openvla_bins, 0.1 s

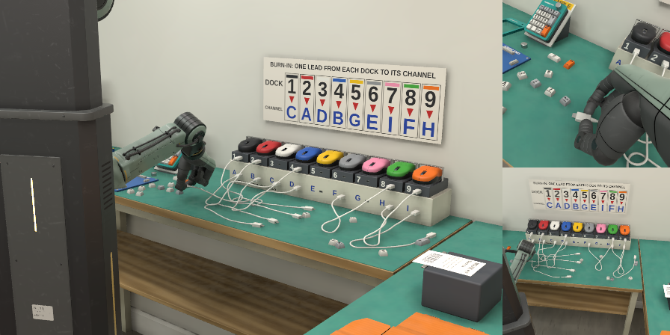R -189 63 1897, -32 86 40, 49 -21 85, 0, tips 23 42 128, 25 69 131, 8 53 76, -14 50 68. Base. Camera 552, 0 -97 -24

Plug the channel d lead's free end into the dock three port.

135 125 128 128 142 132 0 129 130 127 129 126 127 128 128 128 128 128 128 128 128 128
